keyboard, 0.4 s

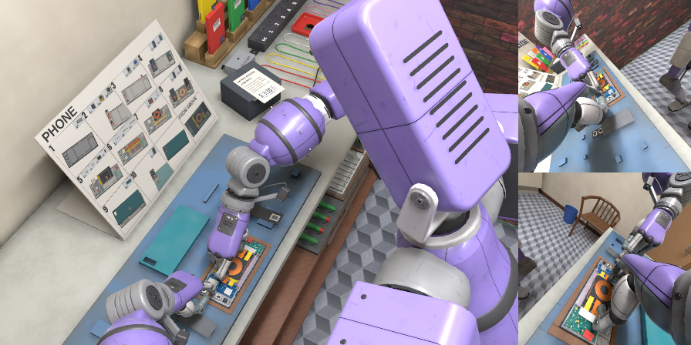R -57 1038 592, 0 100 -2, -44 -2 -90, 31, tips 16 15 108, 16 78 109, 6 44 74, -10 40 66. L -135 1009 465, -2 100 -3, -47 -4 -88, 0, tips 33 -78 94, 29 -110 121, 5 -40 64, -10 -38 59. Base. Camera 1057, 0 78 63, 100 0 0

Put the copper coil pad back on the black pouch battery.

R> d1 r1 z5 thumb -1 -1 1 index -1 3 1
